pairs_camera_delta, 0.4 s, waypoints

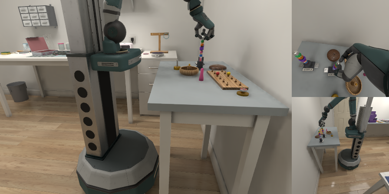R 301 -302 893, 0 70 72, 80 43 -41, 4, tips 16 33 107, 19 57 108, 6 45 62. Base. Camera 1033, -3 -92 -39

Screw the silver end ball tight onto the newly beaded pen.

position x=+0 y=+0 z=+0 rotation rx=+0.1 ry=+0.0 rz=+0.0 grip=+11 thumb thumb_x=+1 thumb_y=-7 thumb_z=-1 index index_x=-1 index_y=+10 index_z=+0 middle middle_x=+0 middle_y=-1 middle_z=+6 | base forward=+0 left=+0 turn_left=+0.0
